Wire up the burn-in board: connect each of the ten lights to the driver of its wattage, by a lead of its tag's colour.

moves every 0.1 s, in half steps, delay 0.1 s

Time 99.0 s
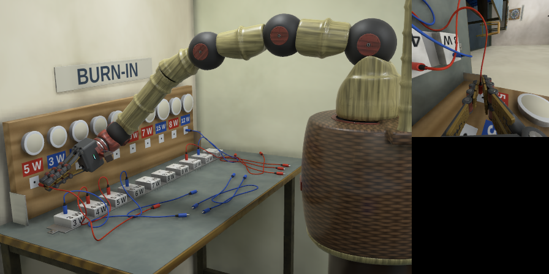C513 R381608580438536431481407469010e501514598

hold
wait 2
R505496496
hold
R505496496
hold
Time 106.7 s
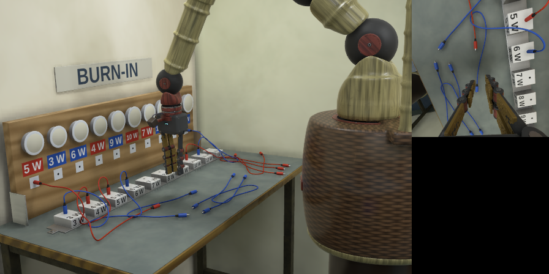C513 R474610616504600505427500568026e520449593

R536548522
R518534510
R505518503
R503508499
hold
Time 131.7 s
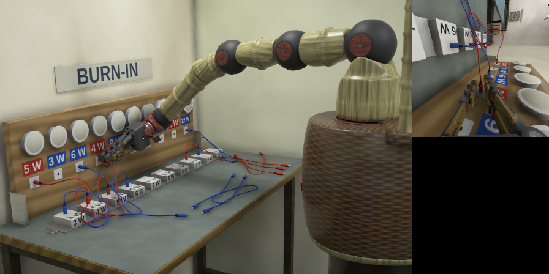C513 R411607640437535431483407468020e520521631

R521488503504522509500
R532480508505520507506
R555458507503516504500
R573434499502512496500
R583430477497512469500
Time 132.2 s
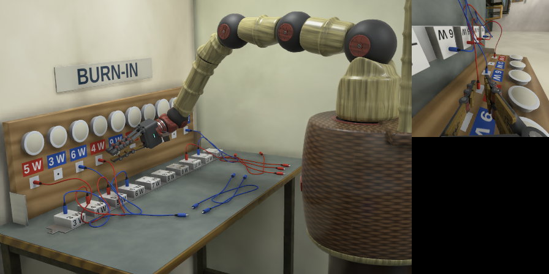C513 R420601642424533444482407469020e523501633

R580438455490514440500
R566458442483518422500
R552478442480526416500
R543494446480536416500
R540498444483544418500
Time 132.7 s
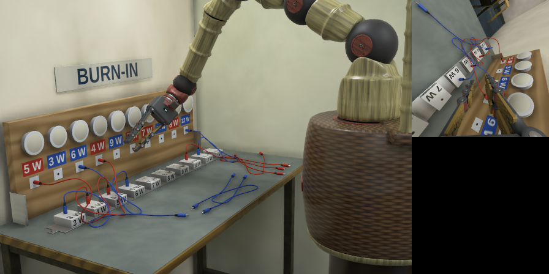C513 R438591630445568452425434491026e528461621

R540506440488554425500
R540508435495560434500
R541514433499564443500
R538516434503564449500
R538518434504564455500
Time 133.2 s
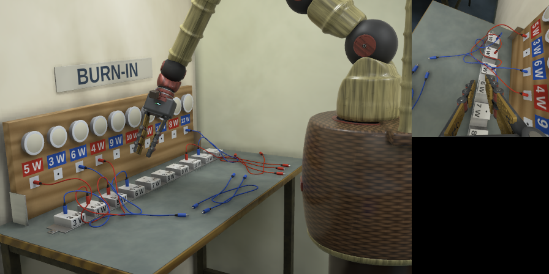C513 R448594616467589468409479535026e526449607

R536518435505562462500
R538520434505562466500
R540522431506564469500
R543524430506566469500
R543526430505566471500
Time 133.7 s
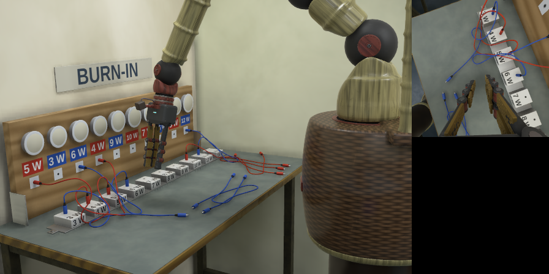C513 R459600598487598487444504583026e521443588

R544528433505566471500
R546536429507564470500
R547544427509562471500
R545552431508548477500
R541556442506530485500
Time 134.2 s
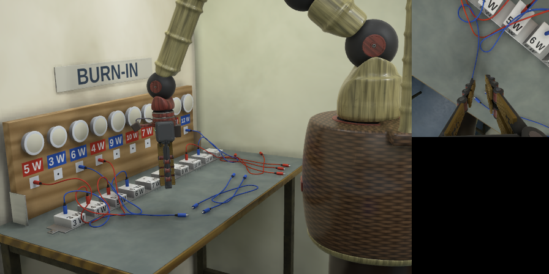C513 R469610581505600495491505599026e515446576

R530554462504514493500
R517542482
R507524495
R503510499
hold
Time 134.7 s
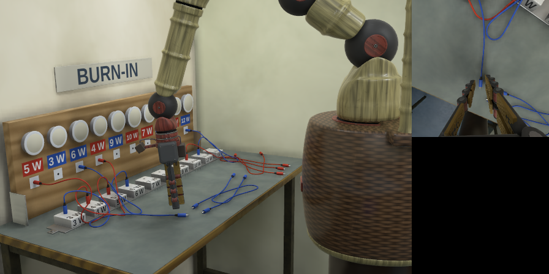C513 R474621574510599497500503600026e509455571

hold
hold
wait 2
R502498505
R501498507
hold
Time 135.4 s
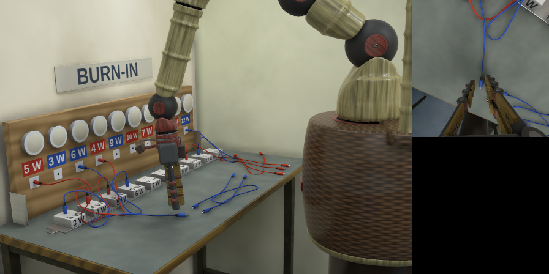C513 R474621574510599497500503600026e509455571

hold
hold
hold
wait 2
R504510502497502501493
R505524503497504501500
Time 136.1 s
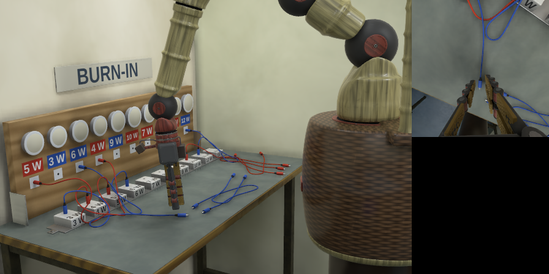C513 R473621575510599497500503600026e509455571

R505530503
R504526502500502500500
R504518500500502500500
R503510499
hold
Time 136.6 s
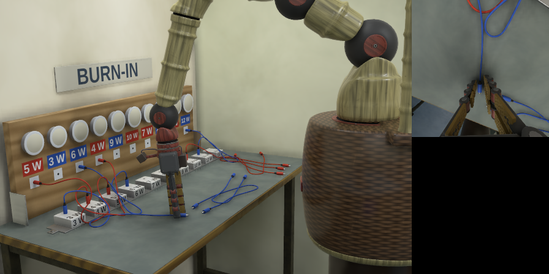C513 R474628575510599496503504600019e506461572

R499500502499500502481
hold
R502500501
R502500501
hold
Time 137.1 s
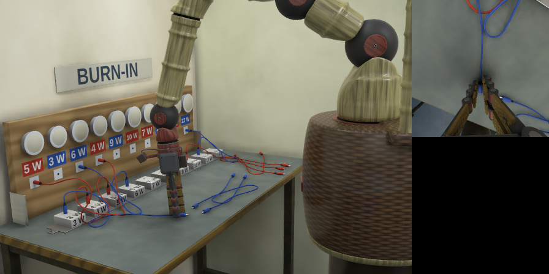C513 R474629575509599496503504600011e506461573

hold
hold
hold
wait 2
R502484501
R502464501
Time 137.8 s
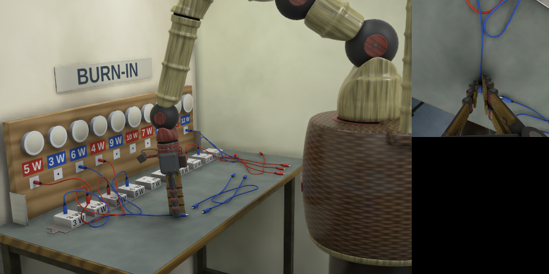C513 R474629575509599496503504600010e506461573

R501430503496494503500
R497406505494484506500
R482390508491464513500
R466392511488446518500
R449408513485434524500
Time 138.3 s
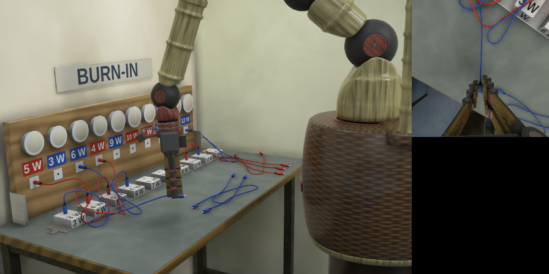C513 R472611576505600493491507599010e514447573

R439430515484430525500
R427448517485428531500
R421460519486428534500
R420472518488428539500
R420480518489430542500
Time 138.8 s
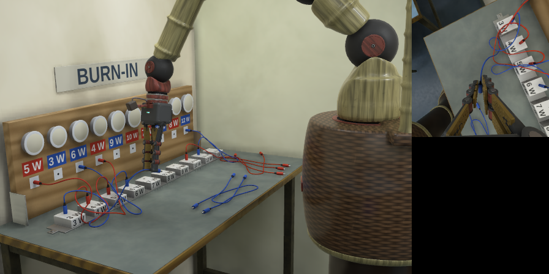C513 R453594580488596476429508570010e521441581

R421486519490432547500
R423490520491434550500
R426492519494436556500
R427494517496438562500
R429496518498440567500
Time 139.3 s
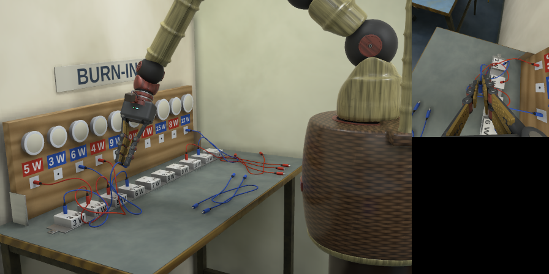C513 R432591584468584456405474518010e517452592

R430498519500442571500
R430504519503448577500
R430510519507452583500
R429524521509458584500
R426538528510466581500
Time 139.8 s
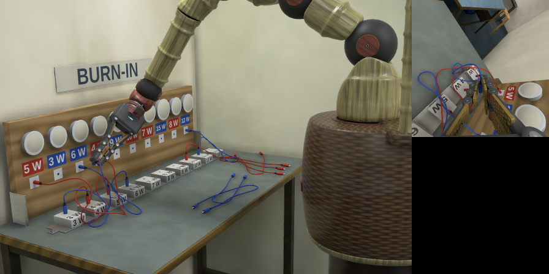C513 R413592589447557437443421477010e511475604

R428554531508478561500
R436562533505490537500
R448550529502498517500
R461528522
R474510513
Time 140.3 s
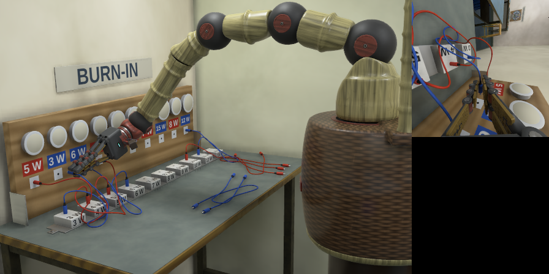C513 R397604597439538431479408468010e507503609

R487502507
R496500500502500501500
hold
R502498496500500500500
hold
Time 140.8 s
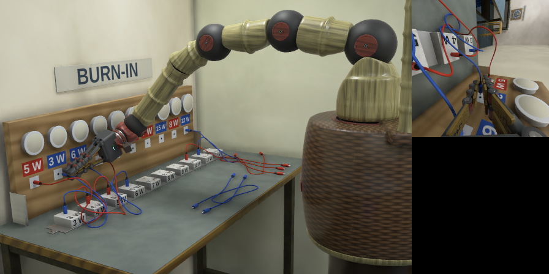C513 R393606599438538431481408467010e506509610

hold
hold
hold
R504496493
hold
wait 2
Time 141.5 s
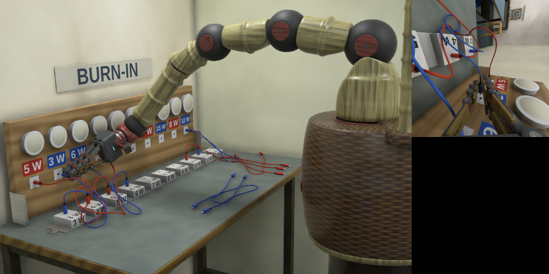C513 R393606598438538431480408467010e506508609

hold
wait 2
R498496499504498502500
R494498503506496506500
R492498507506496506500
R492498507
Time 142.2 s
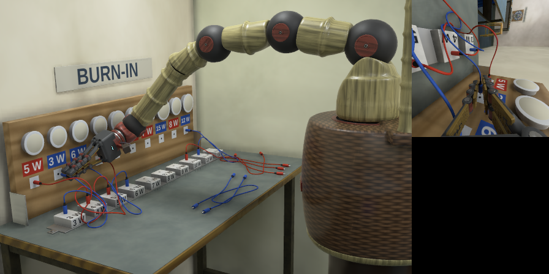C513 R392606599439538431483408464010e506511610

R491494504
R491494504502502501500
R493496505
R493494508
R489490512
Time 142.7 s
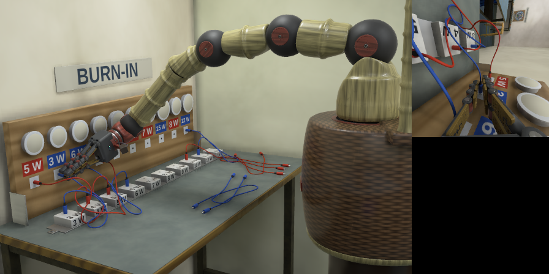C513 R390607601438539431483408464010e506513610

R484488516501504503500
R484488516
R488488514503506504500
R488486514
hold
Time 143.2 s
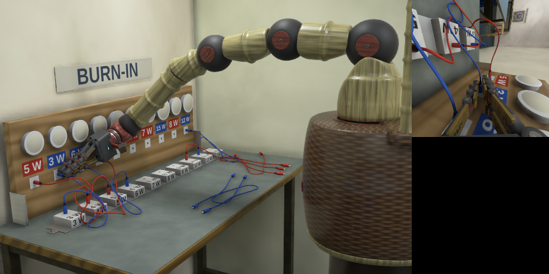C513 R388606602439539431483408464010e506517610

hold
R495492504501504503500
R505494496501502503500
R506496494
hold
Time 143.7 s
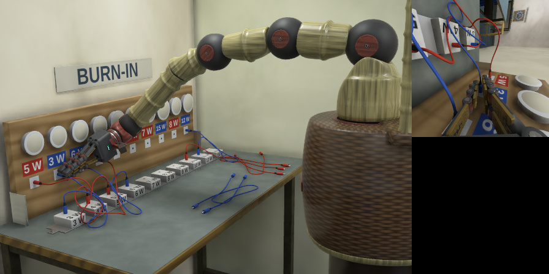C513 R388607602438538432484408464010e506515610

hold
hold
hold
hold
R504494497500498500510
hold
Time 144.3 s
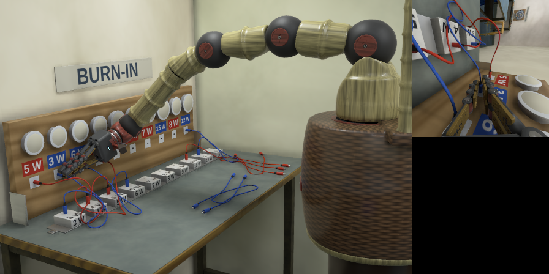C513 R388607602438538432483408463010e506514610

R504494497500500500500
hold
R502496496
hold
hold
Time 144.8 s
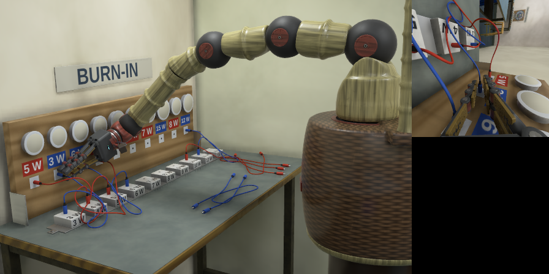C513 R388606602438539432483408463020e506515610

hold
R503494499
hold
hold
hold
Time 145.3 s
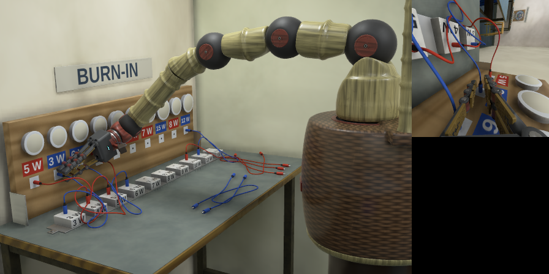C513 R388606602438539432483408463020e506515610

R506494497503508504500
R510492499502516508500
R521486503504522509500
R533480507504522509506
R553458508503516506500
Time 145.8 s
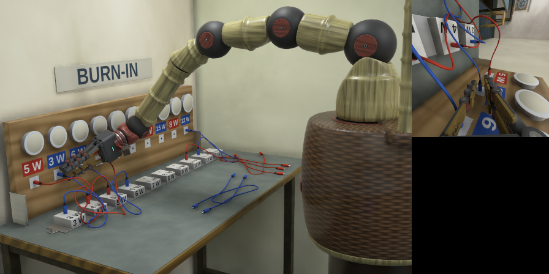C513 R392605603427536442484408463020e507502609

R574438502505508503500
R592428482517492493500
R606438460532476483500
R610462458550458475500
R613486468563448473500
